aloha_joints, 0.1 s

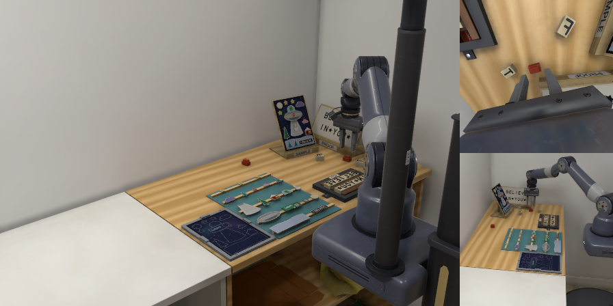R joints 42 71 39 0 71 40, 538 -427 58, 0 1 -100, 99 14 0, 37. Torso joints 516. Base. Camera -676 1090 844, 72 -57 -39, -62 -78 -1
[0.731, 1.232, 0.673, 0.008, 1.240, 0.697, 0.33, 0.516, 0.000, 0.000, 0.000]

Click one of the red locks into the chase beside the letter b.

[0.737, 1.253, 0.682, 0.008, 1.212, 0.721, 0.25, 0.516, 0.000, 0.000, 0.000]
